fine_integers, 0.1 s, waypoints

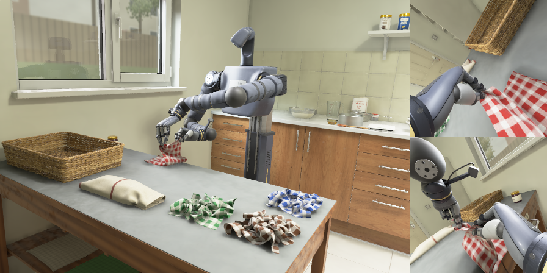R 450 -73 115, 87 42 -26, 49 -80 35, 0, tips 15 36 127, 24 47 125, 6 47 125, -10 43 56, -22 42 51. L 574 -35 118, 16 18 -97, -98 11 -14, 0, tips 15 -38 125, 25 -49 125, 7 -52 127, -10 -43 56, -22 -42 51. Base. Camera 1388 1188 463, -65 -73 -21, -75 66 4
45013,-7320,11538,-22489,-9786,-18784,0,1521,3626,12673,2421,4724,12472,598,4743,12534,-1027,4327,5590,-2193,4205,5084,57418,-3516,11780,-19438,21525,452,0,1471,-3760,12533,2498,-4869,12524,669,-5163,12683,-1016,-4328,5580,-2200,-4212,5067,0,0,0

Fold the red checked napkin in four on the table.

45909,-11030,8933,-22620,-8504,-18230,0,2032,8492,10148,1666,2915,11492,386,2899,11321,-1078,4363,5541,-2135,4152,5124,58565,-7071,9202,-18747,21332,1017,65,2013,-7937,10181,1747,-3079,11567,378,-3009,11321,-1043,-4300,5544,-2162,-4209,5065,-5,0,1
